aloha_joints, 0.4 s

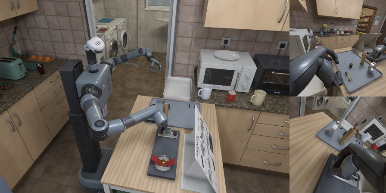R joints 52 76 -53 109 110 -59 -42, 539 -196 55, -1 0 -100, 20 98 -1, 19, tips 16 29 123, 25 64 124, 6 66 124, -13 41 64. L joints -17 69 37 124 112 -65 20, 463 323 223, -1 -66 -75, -98 17 -13, 12, tips 17 -26 108, 26 -66 109, 6 -44 74, -13 -40 66. Torso joints 659. Base. Camera 551 -1178 1005, -10 82 -56, 99 12 0
[-0.300, 1.210, 0.652, 2.163, 1.947, -1.126, 0.352, 0.13, 0.017, -0.026, 0.108, 0.026, -0.066, 0.109, 0.006, -0.044, 0.074, -0.013, -0.040, 0.066, 0.904, 1.323, -0.917, 1.905, 1.915, -1.024, -0.736, 0.20, 0.016, 0.029, 0.123, 0.025, 0.064, 0.124, 0.006, 0.066, 0.124, -0.013, 0.041, 0.064, 0.659, 0.000, 0.000, 0.000]

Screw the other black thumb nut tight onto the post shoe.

[-0.297, 1.213, 0.647, 2.160, 1.946, -1.124, 0.352, 0.13, 0.017, -0.026, 0.108, 0.025, -0.066, 0.109, 0.006, -0.044, 0.075, -0.013, -0.040, 0.066, 0.889, 1.369, -0.934, 1.973, 1.829, -0.923, -0.546, 0.28, 0.017, 0.024, 0.124, 0.025, 0.067, 0.125, 0.006, 0.067, 0.125, -0.013, 0.041, 0.067, 0.660, 0.000, 0.000, 0.000]
